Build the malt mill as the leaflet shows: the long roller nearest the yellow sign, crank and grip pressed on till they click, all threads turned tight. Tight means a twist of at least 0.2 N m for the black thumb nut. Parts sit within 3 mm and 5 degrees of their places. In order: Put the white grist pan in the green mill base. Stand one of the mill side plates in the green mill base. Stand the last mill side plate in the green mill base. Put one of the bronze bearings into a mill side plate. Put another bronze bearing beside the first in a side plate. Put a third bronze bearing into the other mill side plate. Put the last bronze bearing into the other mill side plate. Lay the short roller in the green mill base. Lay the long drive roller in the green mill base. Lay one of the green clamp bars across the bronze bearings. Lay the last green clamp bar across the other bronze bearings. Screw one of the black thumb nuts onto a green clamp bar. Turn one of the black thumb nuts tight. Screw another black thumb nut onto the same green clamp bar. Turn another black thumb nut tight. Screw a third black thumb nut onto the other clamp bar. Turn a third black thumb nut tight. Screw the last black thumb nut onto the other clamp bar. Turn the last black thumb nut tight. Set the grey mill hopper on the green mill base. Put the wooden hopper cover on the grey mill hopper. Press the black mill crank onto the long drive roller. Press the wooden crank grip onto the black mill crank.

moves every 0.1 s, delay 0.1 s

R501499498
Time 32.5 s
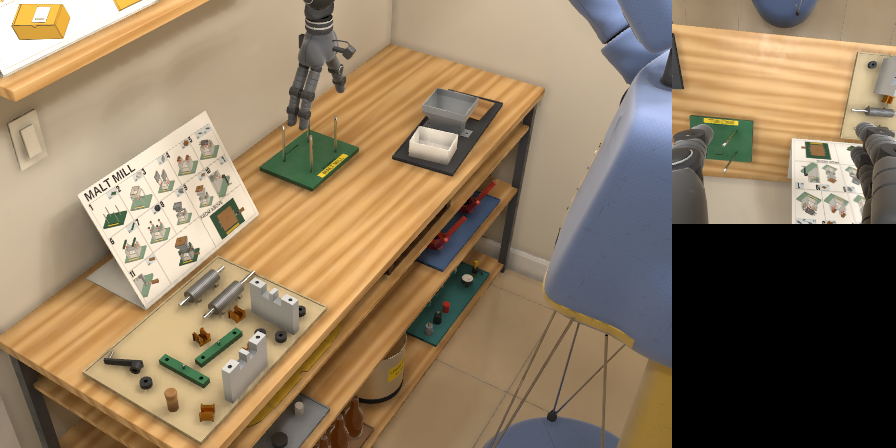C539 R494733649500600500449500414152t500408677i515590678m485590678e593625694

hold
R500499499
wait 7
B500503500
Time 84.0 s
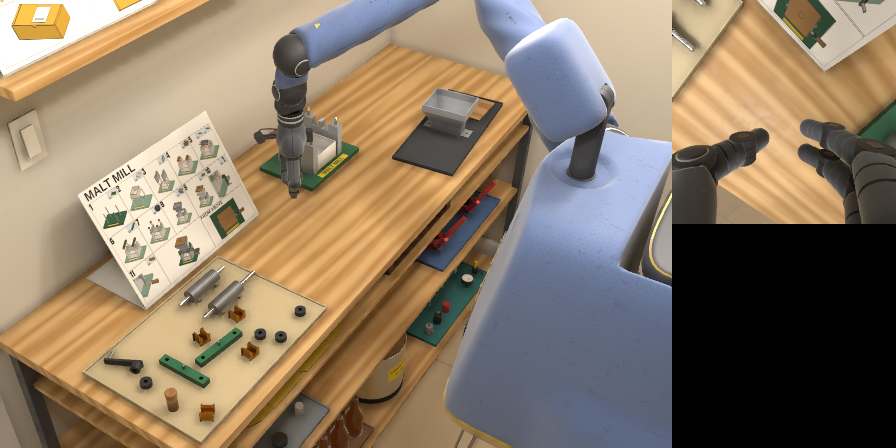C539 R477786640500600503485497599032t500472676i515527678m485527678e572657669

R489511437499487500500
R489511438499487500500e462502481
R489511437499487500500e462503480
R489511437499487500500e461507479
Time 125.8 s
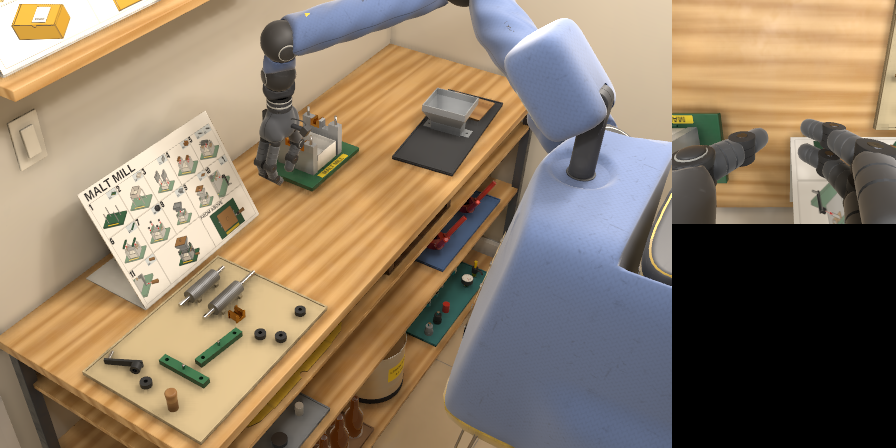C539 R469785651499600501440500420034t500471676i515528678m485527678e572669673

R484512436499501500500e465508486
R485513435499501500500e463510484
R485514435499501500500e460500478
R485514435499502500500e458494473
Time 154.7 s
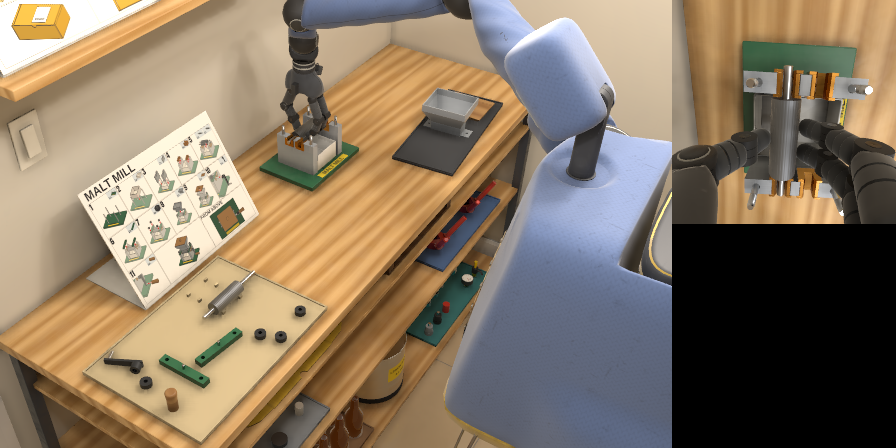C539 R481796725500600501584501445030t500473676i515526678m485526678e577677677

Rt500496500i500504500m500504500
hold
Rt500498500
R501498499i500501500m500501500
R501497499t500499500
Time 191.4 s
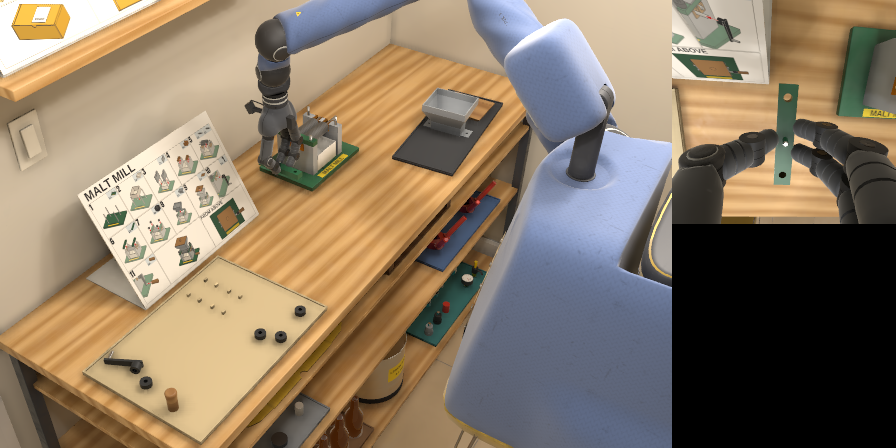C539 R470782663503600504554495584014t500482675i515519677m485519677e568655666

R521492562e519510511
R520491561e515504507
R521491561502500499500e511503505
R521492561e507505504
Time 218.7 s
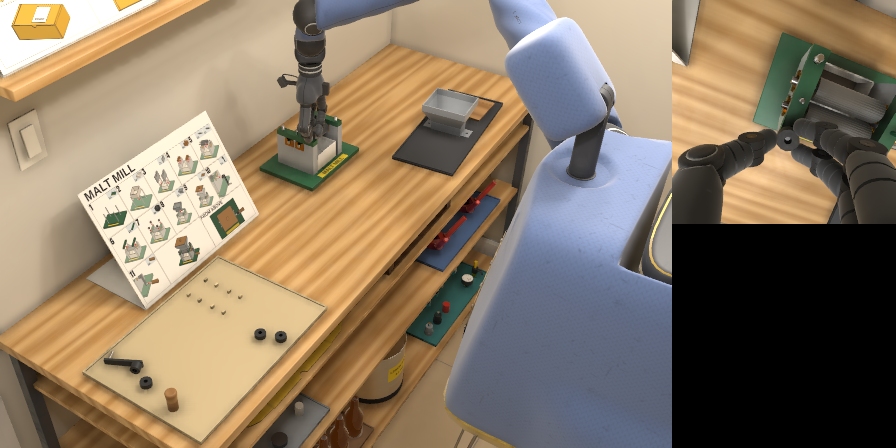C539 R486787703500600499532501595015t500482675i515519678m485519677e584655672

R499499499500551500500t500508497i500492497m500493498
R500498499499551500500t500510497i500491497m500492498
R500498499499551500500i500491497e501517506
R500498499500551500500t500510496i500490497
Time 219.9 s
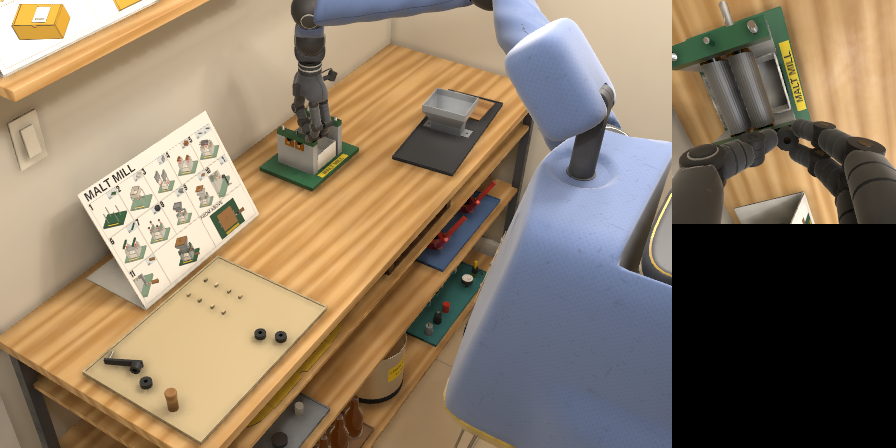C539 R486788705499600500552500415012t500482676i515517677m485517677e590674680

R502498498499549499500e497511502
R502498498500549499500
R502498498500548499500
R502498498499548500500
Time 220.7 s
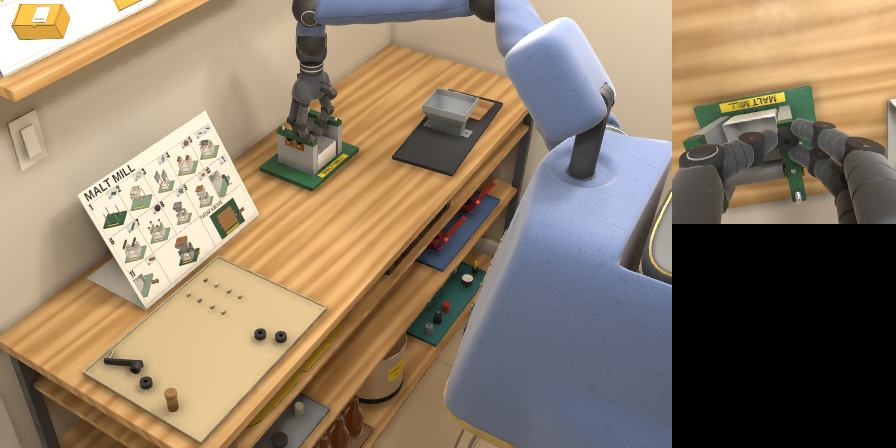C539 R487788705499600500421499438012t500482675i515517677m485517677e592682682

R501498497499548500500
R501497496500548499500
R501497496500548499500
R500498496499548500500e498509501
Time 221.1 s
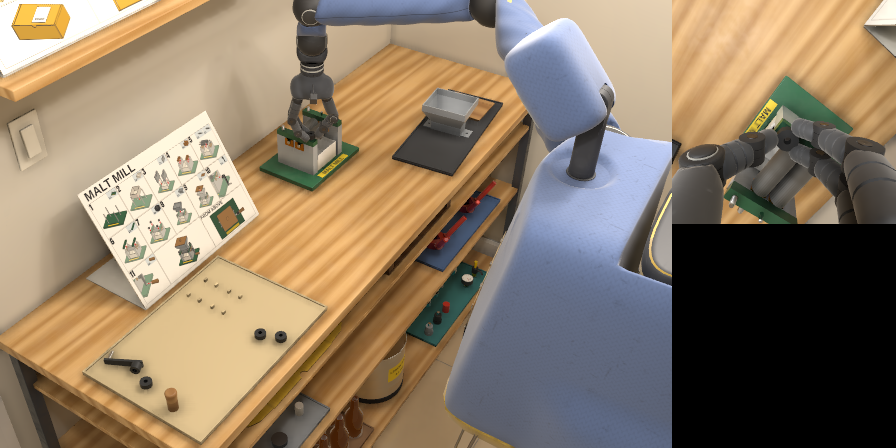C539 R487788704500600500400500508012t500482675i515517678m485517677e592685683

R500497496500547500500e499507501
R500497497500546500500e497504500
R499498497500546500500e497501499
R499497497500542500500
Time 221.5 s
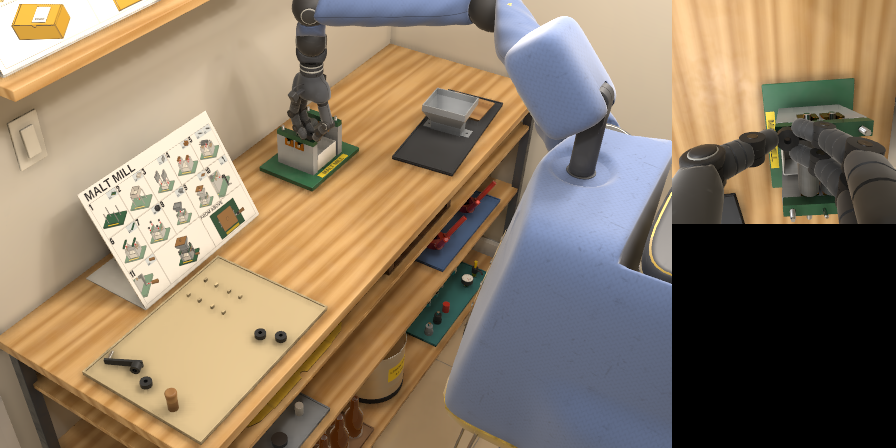C539 R487788704500600499430500571012t500483675i515518678m485517677e593688683

R500497497500525500500
hold
hold
Rm500493498
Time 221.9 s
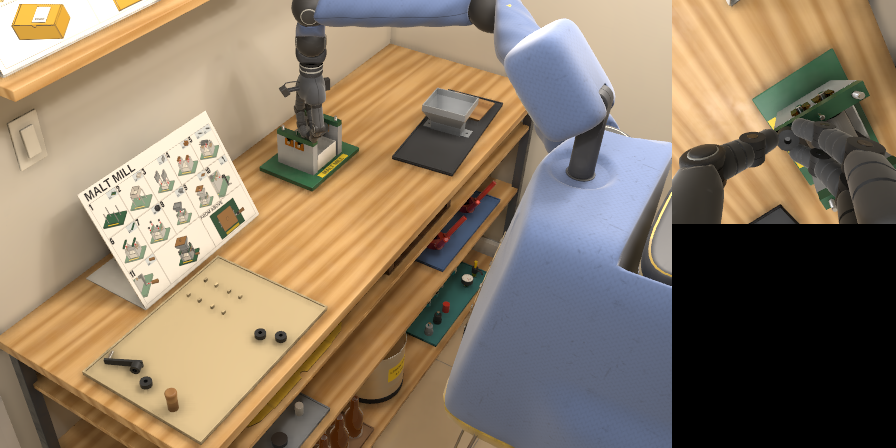C539 R487788703500600500463500593012t500483675i515518678m485517677e593688683

Rt500505498i500495498m500497499e495497499
Rt500499500i500499500m500500499
Rt500498500i500501500m500501500e496497499
Rt500497500i500502500m500502500
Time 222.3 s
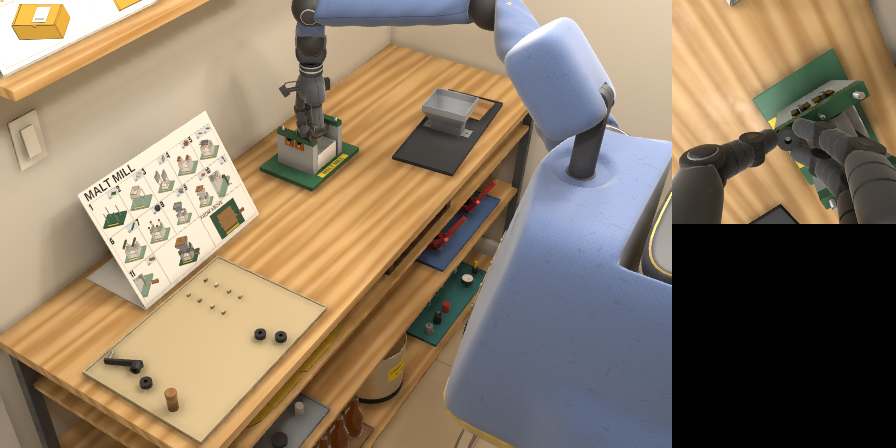C539 R487788703500600500463500593014t500482675i515519678m485519678e592687683

Rt500496500i500503500m500503500
R500498499
Ri500502499
hold
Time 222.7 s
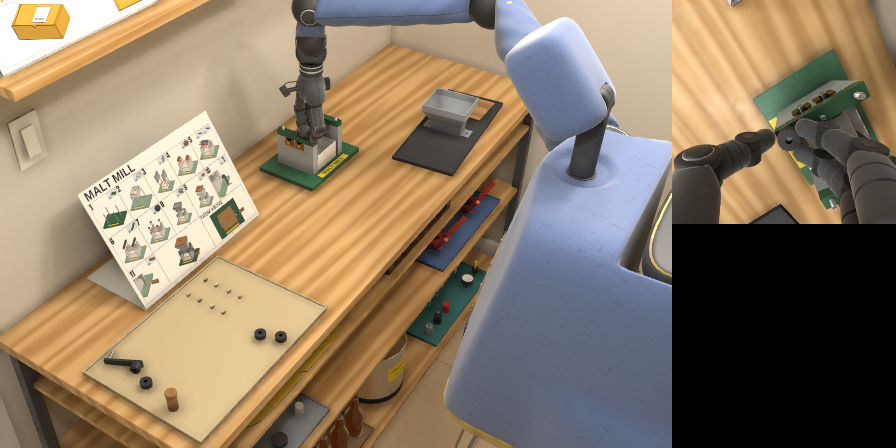C539 R487787703500600499462500593021t500478675i515522678m485522678e592686683

R501498499500487500500t500499500i500501500m500501500
R501498499500468500500t500498500
R501498500500456500500t500498501m500501500e497493498
R501498500500452500500t500498501
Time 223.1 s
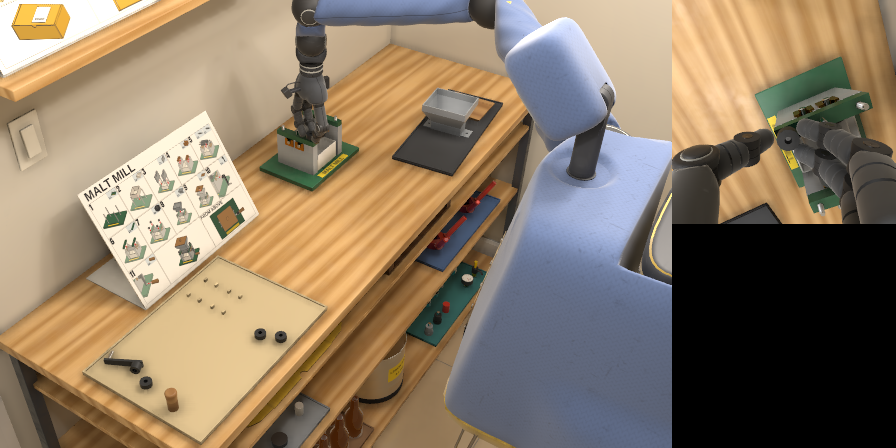C539 R487787703500600499443501582024t500477675i515523678m485523678e592686683

R502498500501452500500
R501498500501452501500m500501500e498495499
R500498500500451501500
R501498500500451500500e494491497
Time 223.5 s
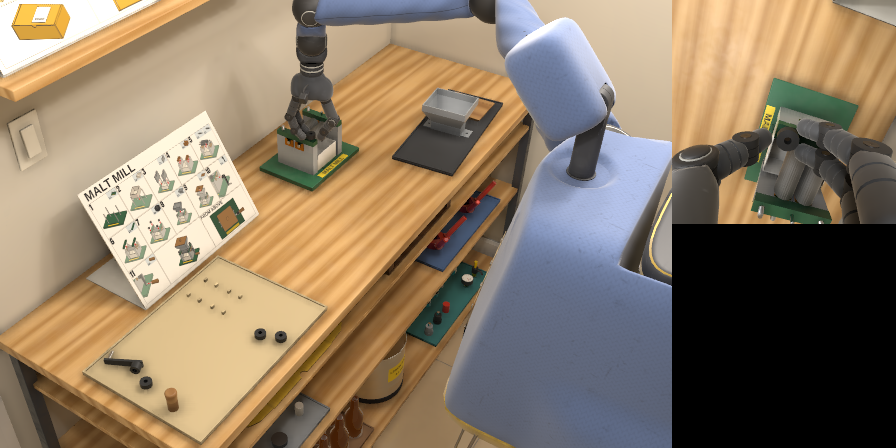C539 R487787704499600499403500523026t500475676i515524678m485523678e592682682

R500498500501452500500i500501500
R499497499501452500500
R499498499501451500500
R499498500501452500500e494493497
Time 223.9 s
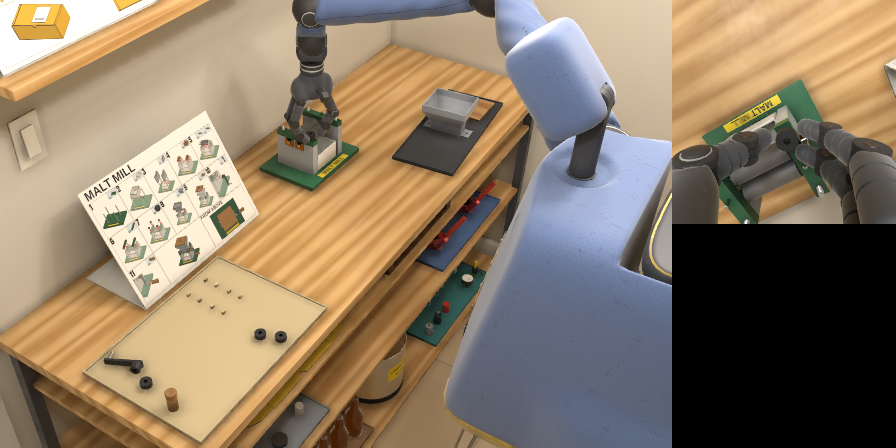C539 R487787704500600499413500451026t500475676i515524678m485524678e591678681

R500499500500452500500
R500498499500452500500e493491496
R498498499501452501500
R498497498501452501500
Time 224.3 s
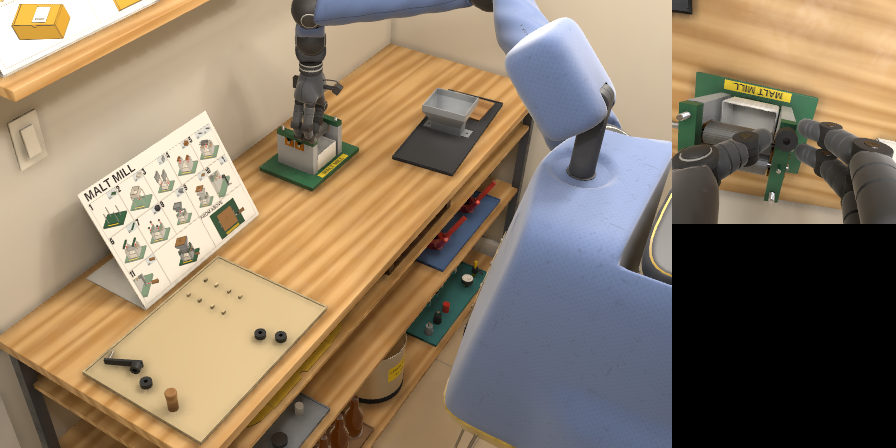C539 R486788705500600499467499405027t500475676i515524678m485524678e590673680

R499498498500451500500e492489495
R500498498501452500500
R499498497501451500500
R499498497501449500500
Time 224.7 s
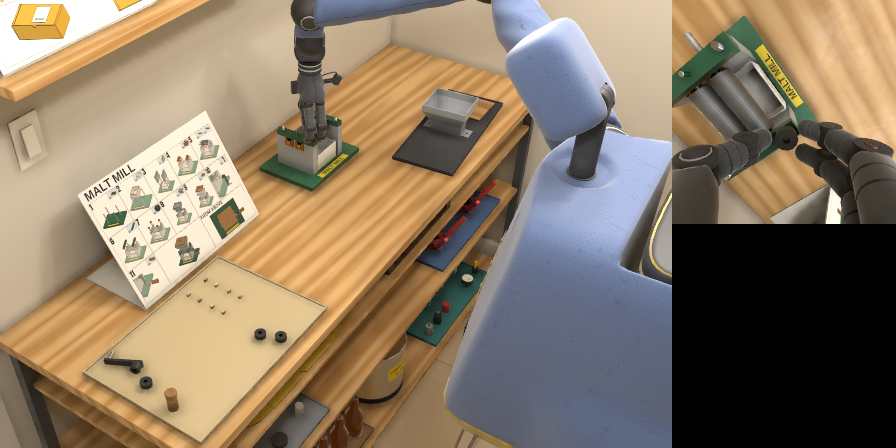C539 R486787705500600499539500408027t500475676i515524678m485524678e588668678

R499498497500449501500e492490495
R500498497500450501500
R500497498501450500500
R500498497501450500500e490488493
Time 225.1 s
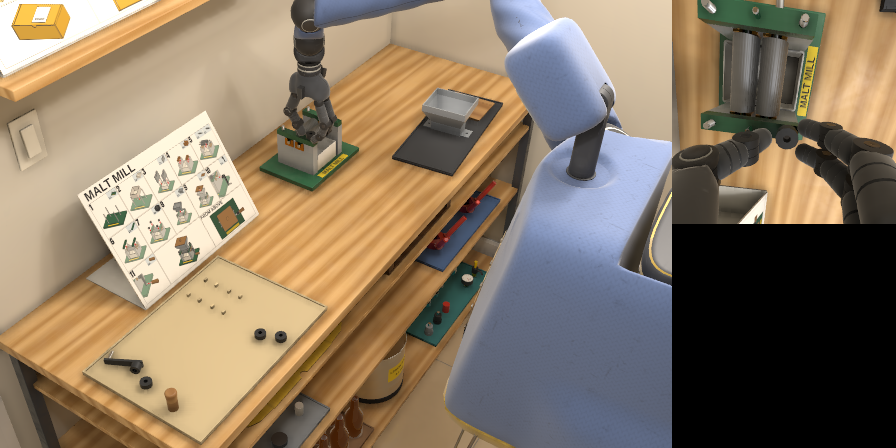C539 R485788704499600499592500461027t500475676i515524678m485524678e586662676

R500498497500450501500
R502498497500449501500e490486492
R502498497501450500500
R501498497501451500500e494495496
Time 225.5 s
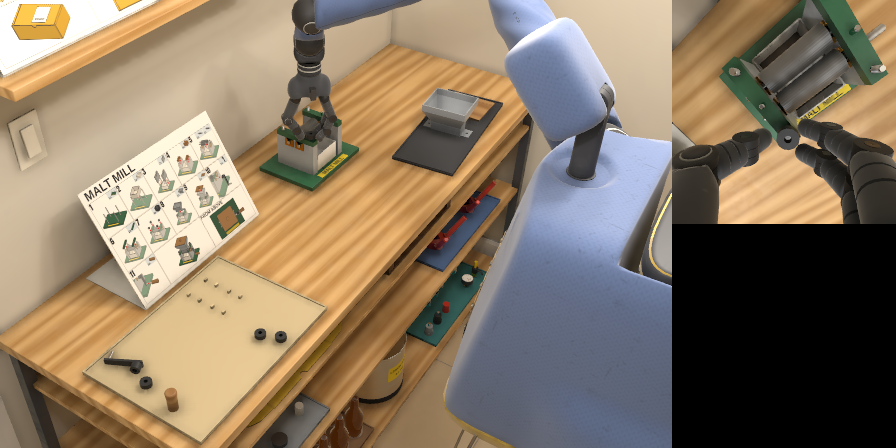C539 R485788704499600499594501535027t500475676i515524678m485524678e583655672

R501498498500452501500e498504501
R502499498500453501500e499505502
R502498498501458500500e498504501
R501497498501475500500
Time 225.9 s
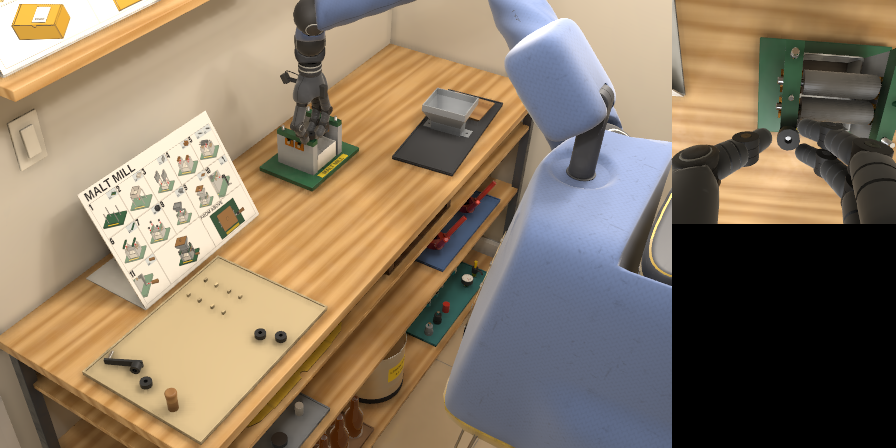C539 R486788703499600499546501589027t500475676i515524678m485524678e583653671

hold
hold
hold
R501499499500500500500t500504500i500495500m500496500
Re498509503
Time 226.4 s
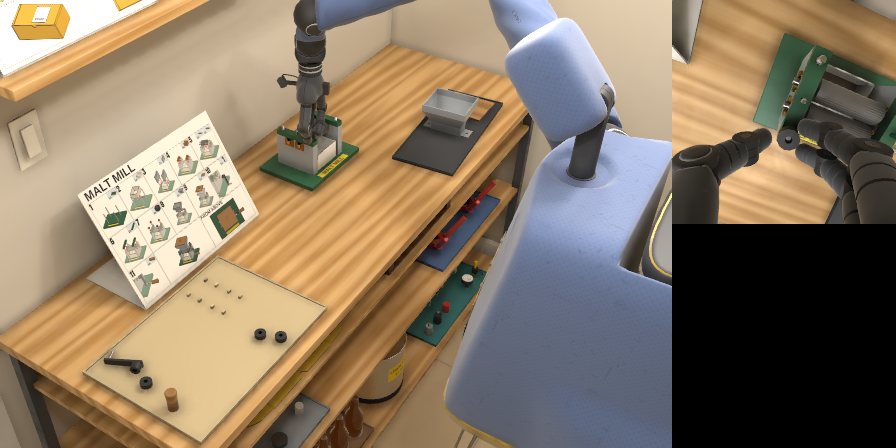C539 R486787703499600499525501597027t500475676i515524678m485524678e583653671

Rt500504500i500495500m500496500
Rt500504500i500499500m500496500
Rt500501500i500499500m500501500
Rt500503499i500496499m500498499
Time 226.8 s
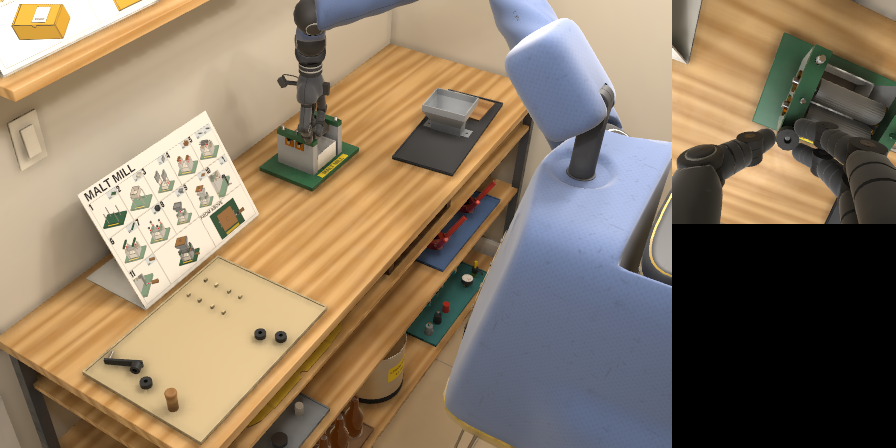C539 R486787703499600499525501597017t500480676i515521678m485520678e584654672

Rt500507497i500493497m500494498
Rt500510496i500490497m500492498
R500498498500505500500t500507497i500493497m500495498
R500498498500523500500i500492498m500495499
R499498499500542500500t500508497i500491497m500494498
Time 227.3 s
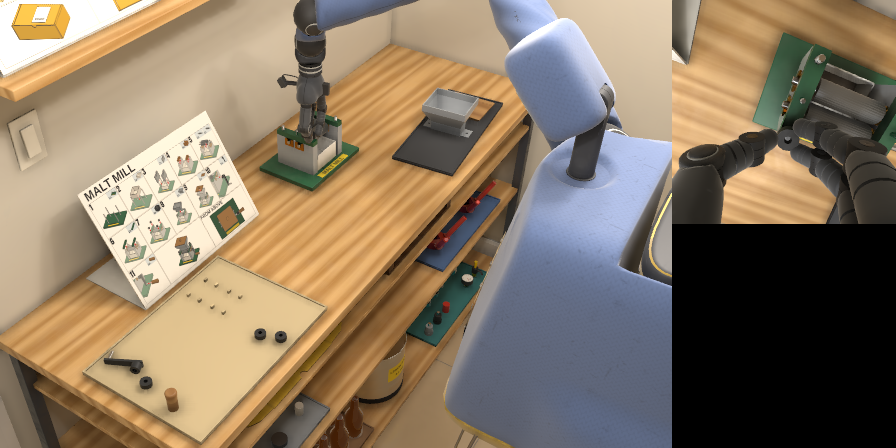C539 R486788703499600499528501596014t500482675i515519678m485518677e584654672

R499498500499550500500t500509497i500490497m500493498
R499498499499551500500t500511496i500489496m500492497
R499498499500550500500i500490497
R500498499500551500500
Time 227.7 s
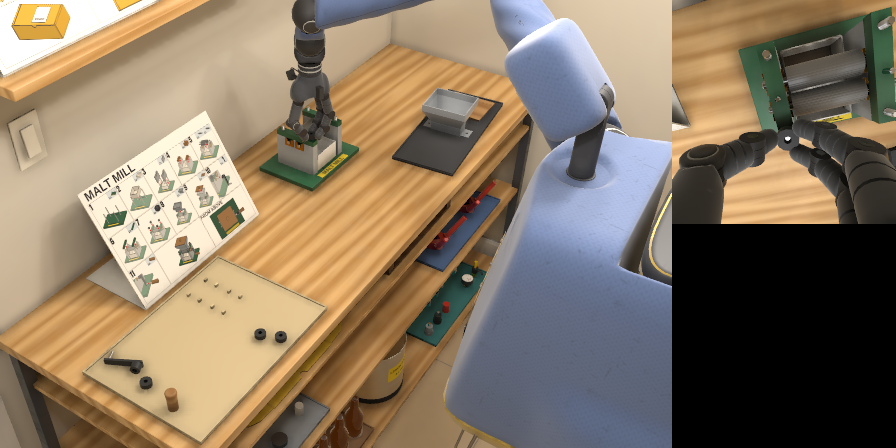C539 R485788704499600499583501556013t500482676i515518678m485517677e586661675

R500498500500551500500m500493498e500515505
R501498500499551500500
R500498499499550500500
R501498500500551499500
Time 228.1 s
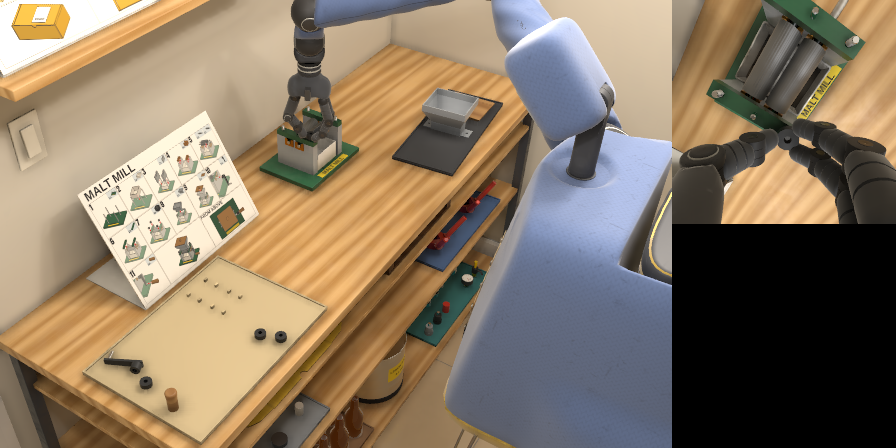C539 R485788704499600499599501483013t500482676i515518678m485517677e588667678

R501498499500550499500e498514503
R501498499500549500500
R502498499499548500500
R502498499499549500500e500513503
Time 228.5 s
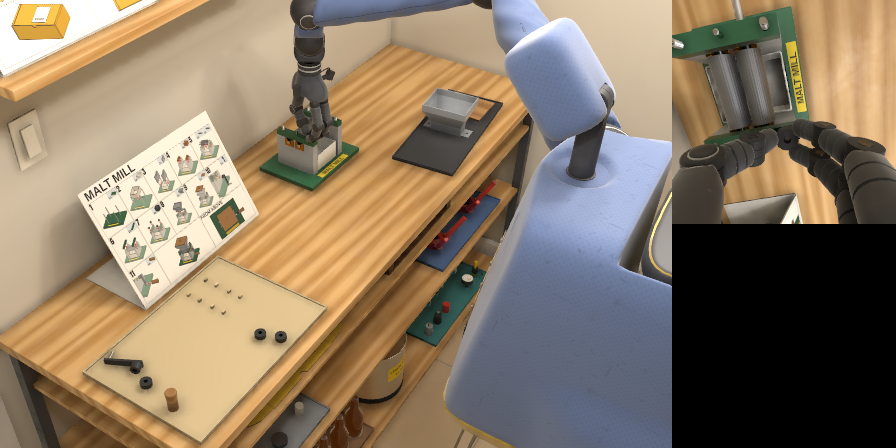C539 R485788705499600500560500420012t500482676i515518678m485517677e589673680

R502498498500549500500
R502498498500548500500
R502498498499548500500e498510502
R502498498499548500500
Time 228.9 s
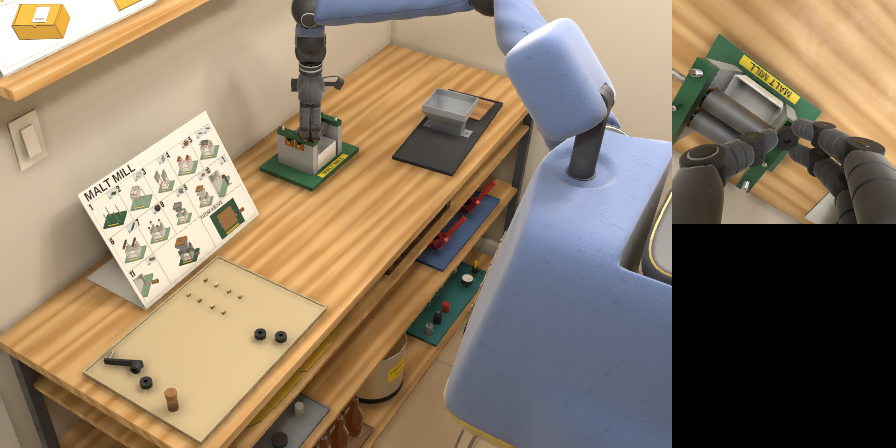C539 R486788705499600500491500400012t500482676i515517678m485517677e591678681

R502497497500548499500
R502498497500549499500
R501498497499548500500e500512502
R502497496499548500500
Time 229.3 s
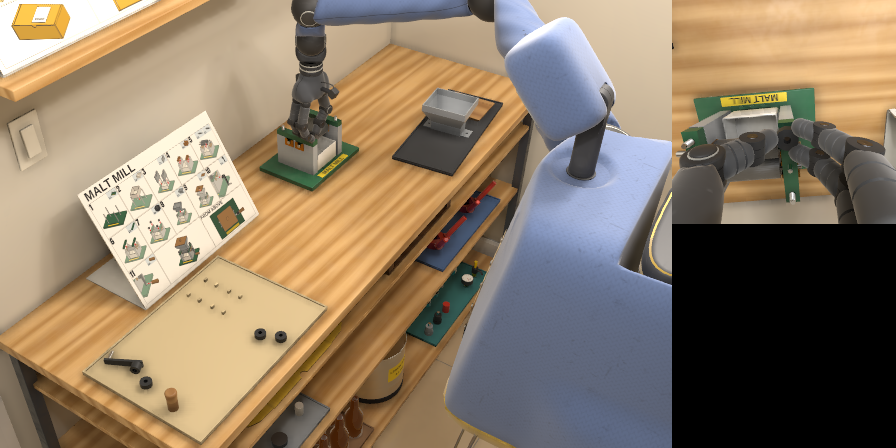C539 R487788705500600500427500432012t500482676i515518678m485517677e592682682

R501498496500548500500e498509501
R501498496500549500500e498508501
R501497496499549500500e498508501
R500498496499547500500
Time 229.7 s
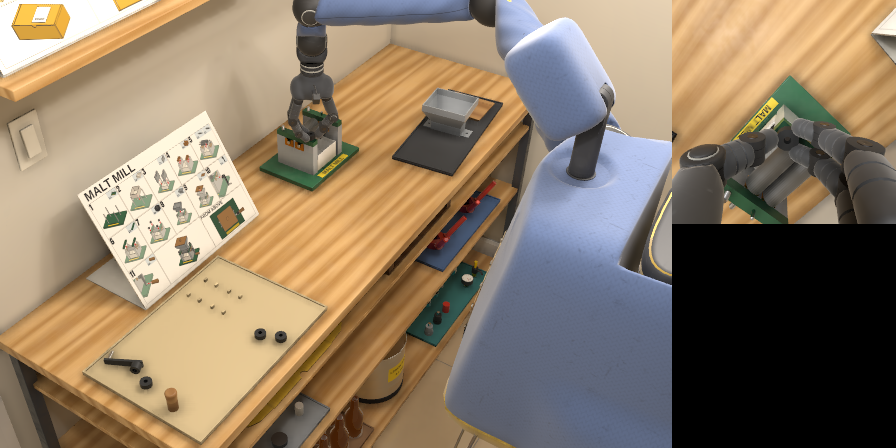C539 R487788704500600500400500498012t500482676i515518678m485517677e593685683

R500498496500547500500
R500497497500547500500e495506500
R499497497499546500500
R499497497499546500500e497504500
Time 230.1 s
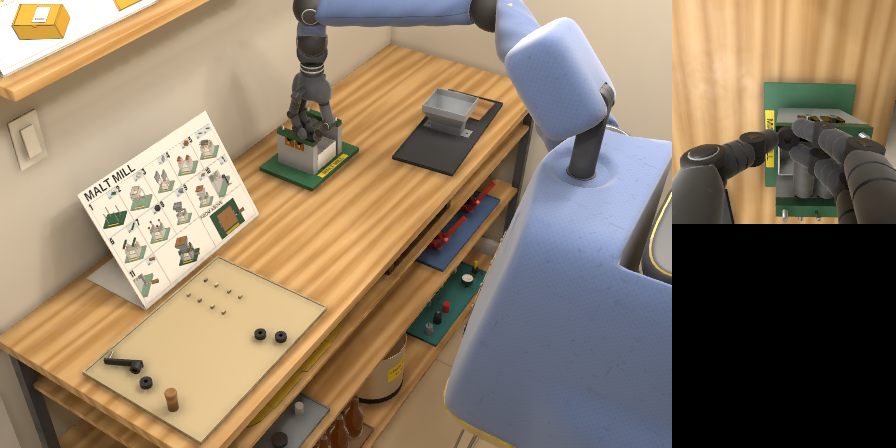C539 R487788704500600499424500564012t500483676i515518678m485517677e593688683

R499498497500534500500
R500497498500515500500
R500497498500503500500
hold
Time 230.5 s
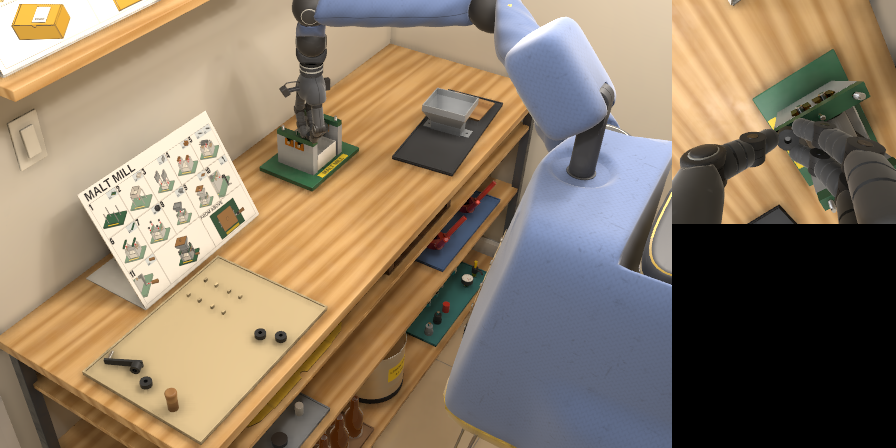C539 R487788703499600499462501593012t500483676i515518678m485517677e593688683

Rt500506498i500494498m500496499
Rt500503499i500497499m500498499e497498499
Rt500500499i500499500m500500499e495493498
Rt500499500i500501500m500501500
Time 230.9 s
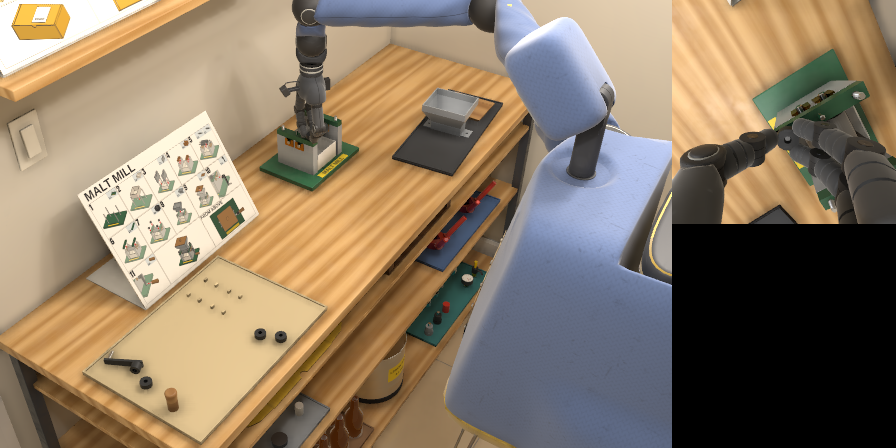C539 R487788703499600499462501593013t500482676i515519678m485518678e593688683

Rt500497500i500503500m500502500
Rt500496500i500504500m500504500
hold
Rm500503500
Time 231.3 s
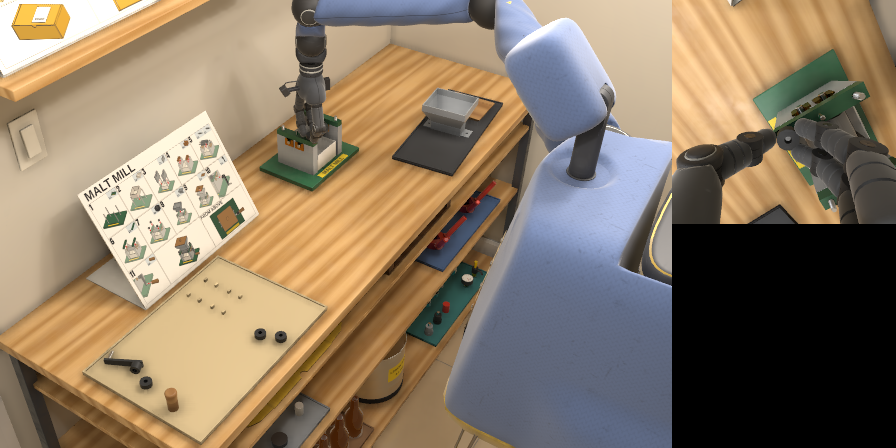C539 R487788703500600499462501592019t500479676i515522678m485520678e592686683

Rt500499500
R501498499500487500500t500498500
R502498499500468500500
R502498499501456500500m500501500e498495499
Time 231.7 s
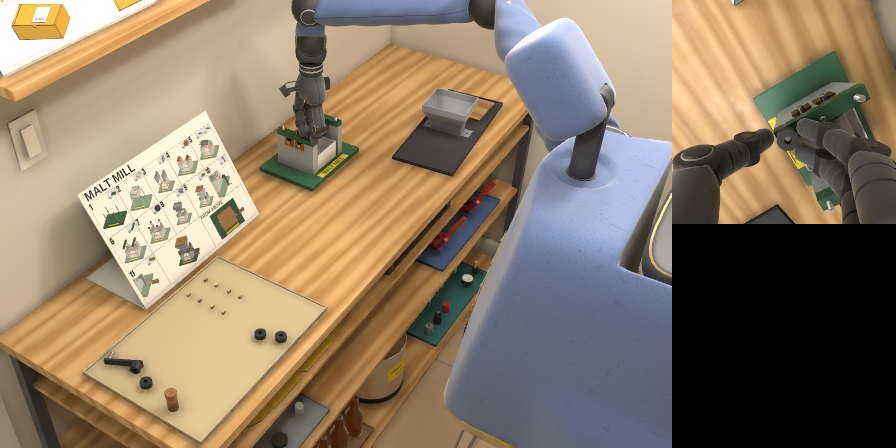C539 R487788703500600499455501589024t500477676i515523679m485523678e592686683

R501498500501452500500t500499501
R501498500500452500500e496494498
R501498500500452500500
R501498500501451501500e496492498
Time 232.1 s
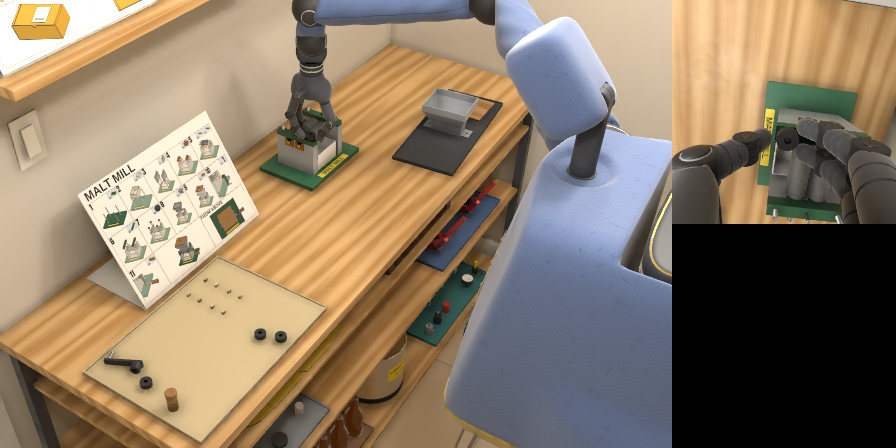C539 R487788704500600499408500540026t500475677i515523679m485524678e592683682

R500499500501452500500
R500497500501452500500
R499498500500452500500e494493497
R500498500500452500500
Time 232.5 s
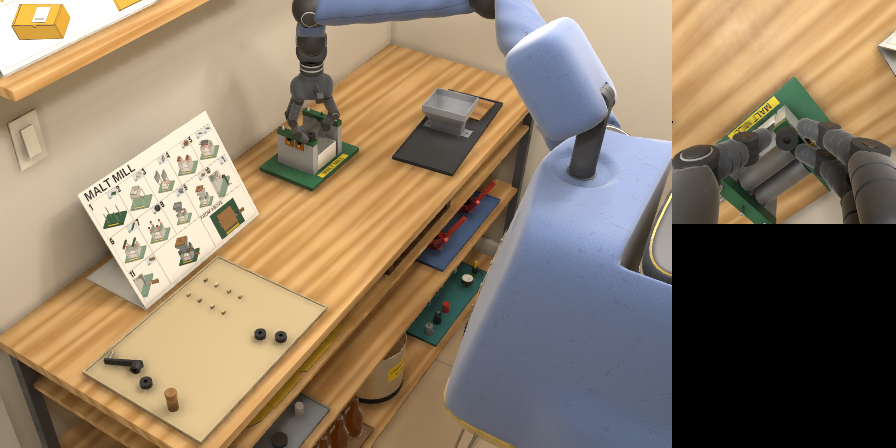C539 R487787704500600500405500468026t500475677i515523679m485524678e591679681

R499497499501451501500
R499498499501452501500e495492497
R500499499501452500500
R499497499501452500500
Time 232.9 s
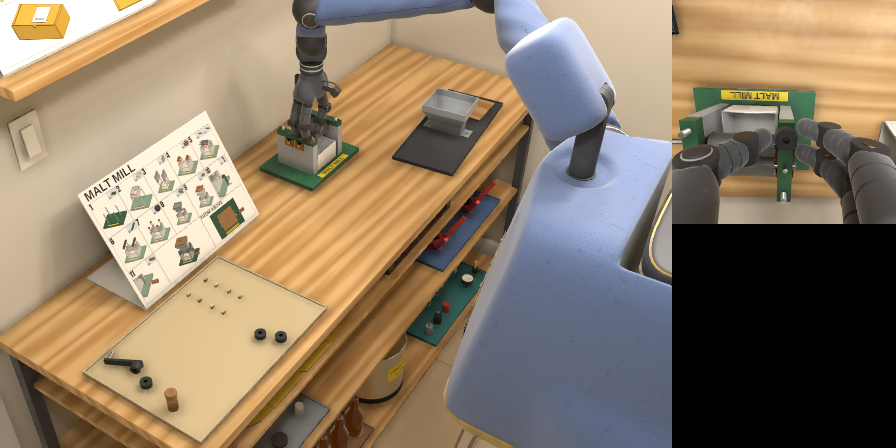C539 R487788705499600500451499413026t500475677i515523679m485524678e591674680

R499498498500452500500e492492496
R498498498500452500500
R499498498501451500500
R499498498501451501500e493491496
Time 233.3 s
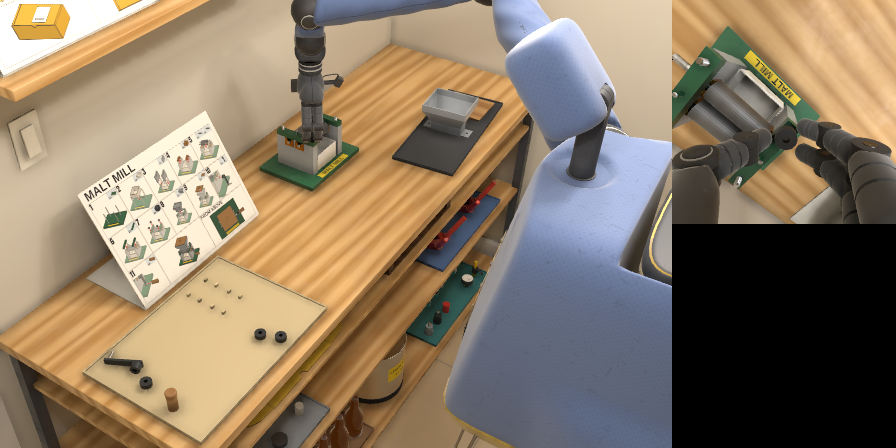C539 R486787705500600499522499402026t500475677i515523679m485524678e588670678

R499498498501450501500
R499498497501450500500e491488494
R500498497500450500500
R500497497500449500500
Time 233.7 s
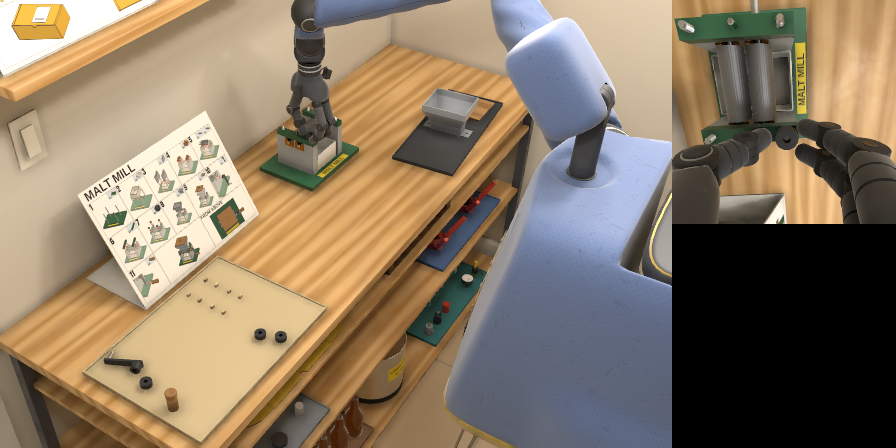C539 R485788704499600500583500444026t500475677i515523679m485524678e586664676

R500498497501449501500e492489494
R500498497501450501500
R502498497500450500500
R501498497500450500500
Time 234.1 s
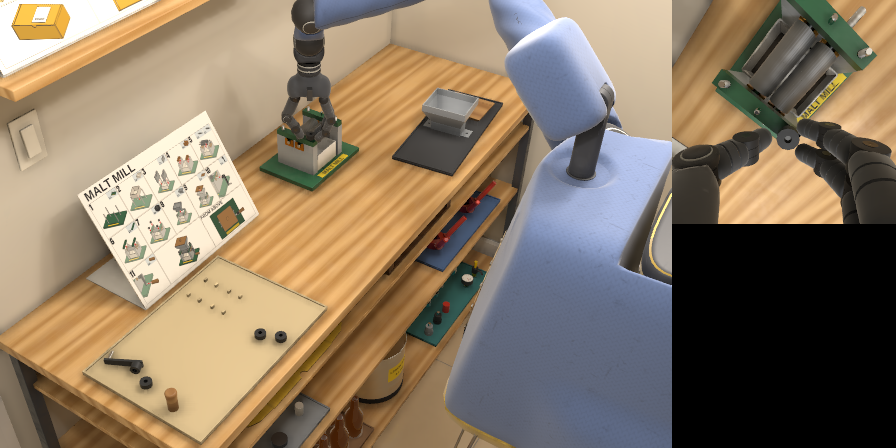C539 R485788704499600500599501517026t500475677i515523679m485524678e584657673

R501498497501451501500
R502498498501452501500e497498498
R502498498500452500500e498504501
R502499498500458500500e498506502
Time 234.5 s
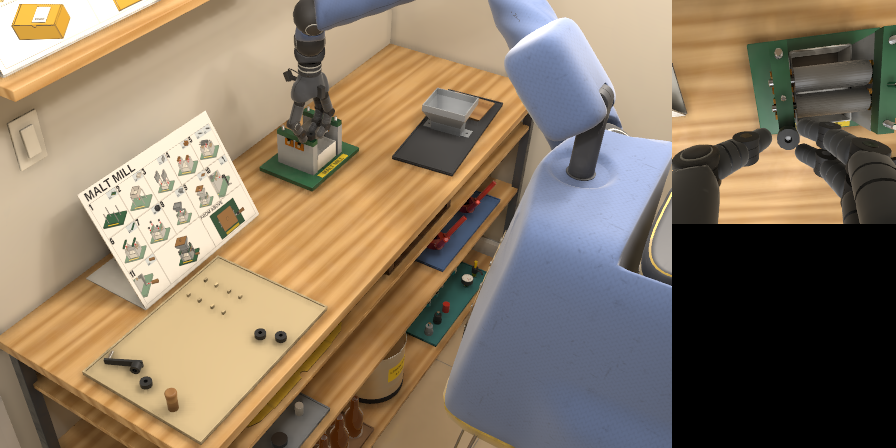C539 R486787703499600499561501579026t500475677i515524679m485524678e583653671

R501498498500476500500
hold
hold
hold
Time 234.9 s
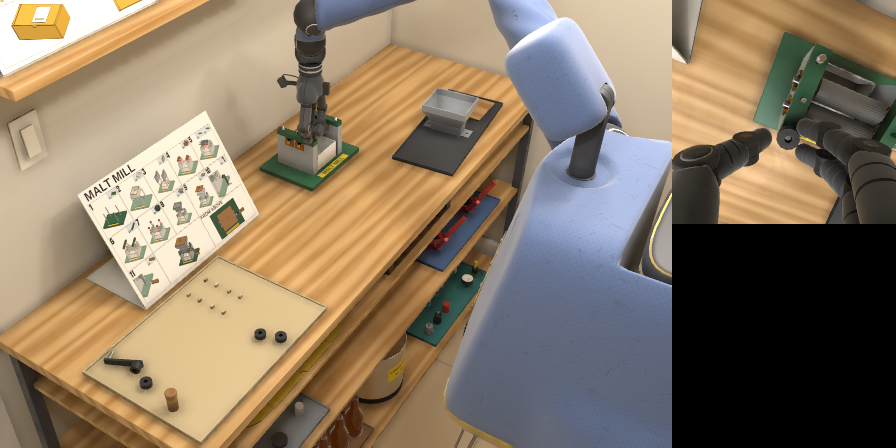C539 R486787703500600499525501597026t500475677i515524679m485524678e583653671

Rt500505500i500494500m500496501
R500499499e500510504
Rt500506500i500494499m500495500e500512505
Rt500502500i500497499m500498500
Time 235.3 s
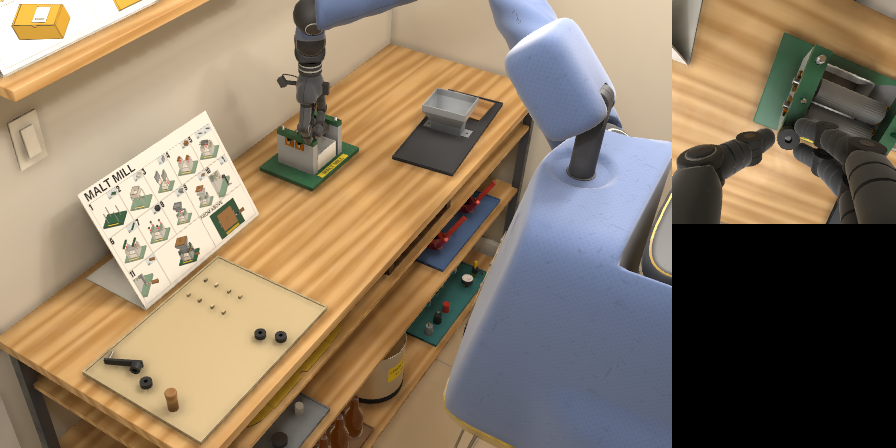C539 R486787703500600499526501597019t500479677i515521679m485521679e583654671

Rt500503498i500495498m500497498
Rt500508496i500492497m500493497
Rt500513495i500488496m500489496
Rt500511496i500488496m500491497
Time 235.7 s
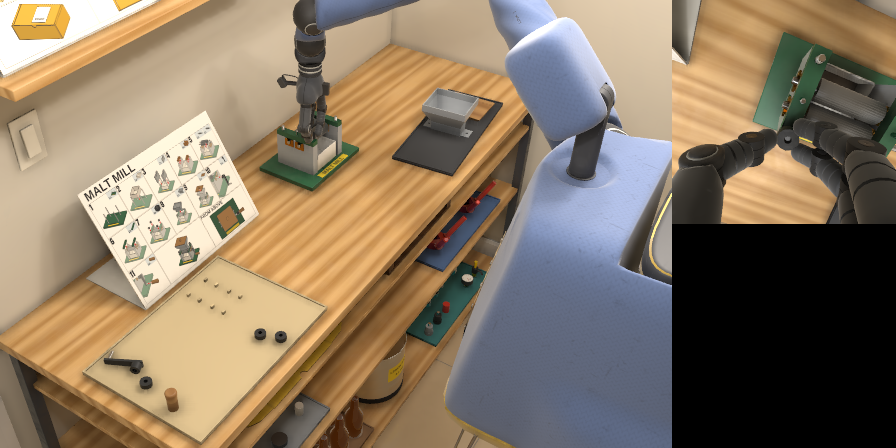C539 R486788703500600499526501597015t500482676i515519678m485519677e584655672

R500497498500506500500
R500497499500525500500
R499498499500543500500t500510496i500488496m500491497
R499498499500550500500
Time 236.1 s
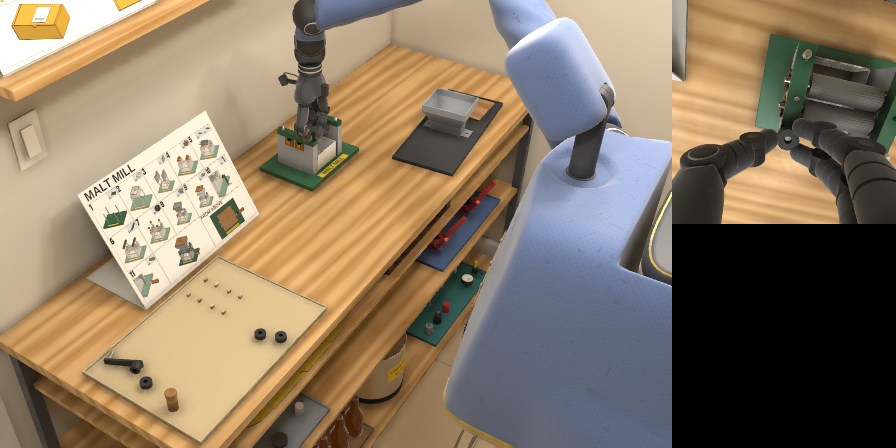C539 R486788703499600499549501587013t500482676i515518678m485518677e584656673

R499497499500551500500
R500498499500551500500e498515505
R500497499499550500500
R500497499499550500500
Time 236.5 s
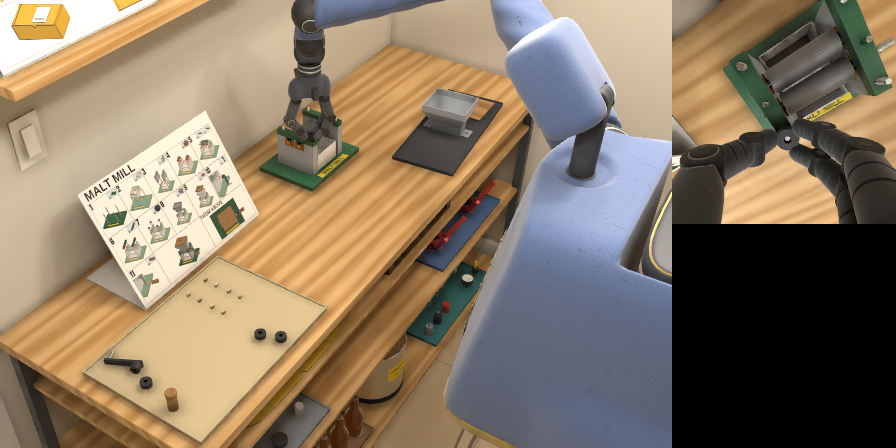C539 R485788704499600500596501528013t500482676i515518678m485517677e586663676

R501498500500550499500
R501497500500551499500t500511495m500493498
R501497499500551500500e499515504
R501497499499550500500
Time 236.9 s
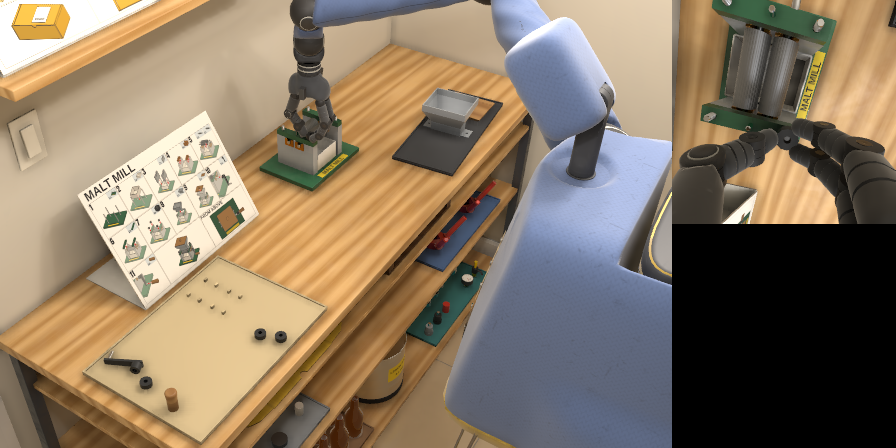C539 R485788704500600500589500454013t500482676i515517678m485517677e588669678

R501497499499549500500
R502497499500549500500e498512503
R502498499500548499500
R502497499500548499500
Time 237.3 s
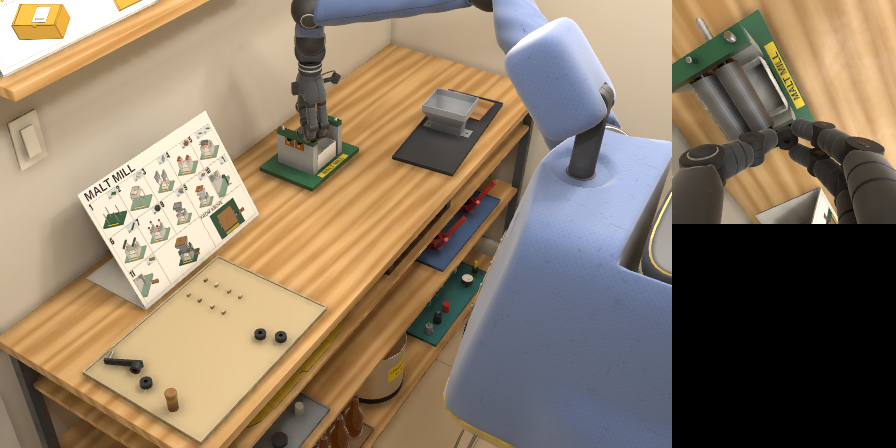C539 R486788705499600499535500406013t500482676i515517678m485517677e590674680

R502497498500549500500
R502498498500549500500e501513503
R502497498499548500500
R502497498499548500500e498511502
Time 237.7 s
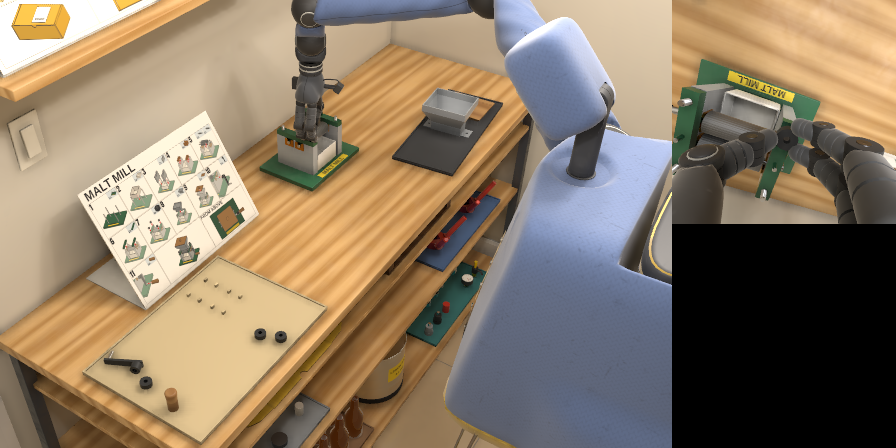C539 R486788705500600500463499407012t500482676i515517678m485516677e591679681

R502497497500548500500
R502497497500548500500e497508501
R502497497499548500500
R501497497499549500500
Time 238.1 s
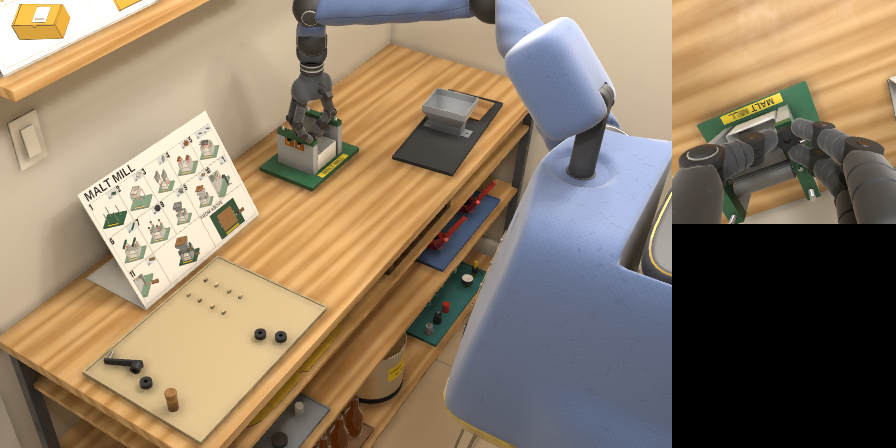C539 R487788705499600499410499456012t500482676i515517678m485517677e592682682

R501497497499548499500
R501497496500548499500e496507500
R500497496500548500500e499507501
R500497496500547500500e498508501
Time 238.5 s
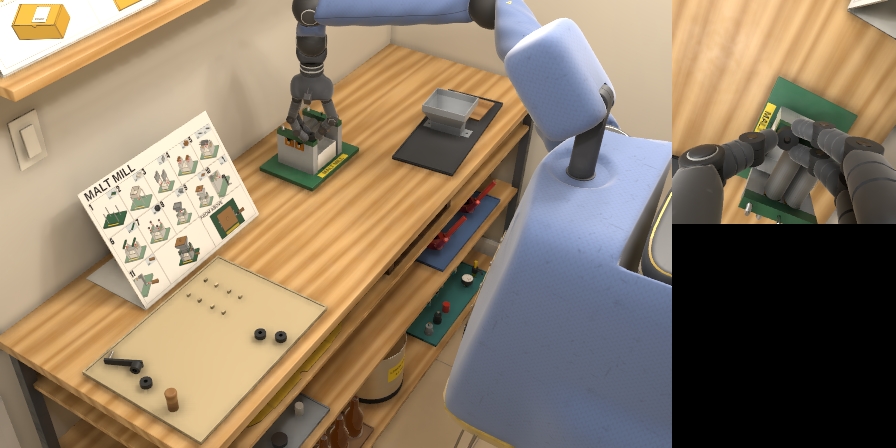C539 R487788704500600499404500527012t500482676i515517678m485517678e593686683

R500497497499546500500e496505500
R500497497499546500500
R500497497500546500500e497504500
R500497497500533500500
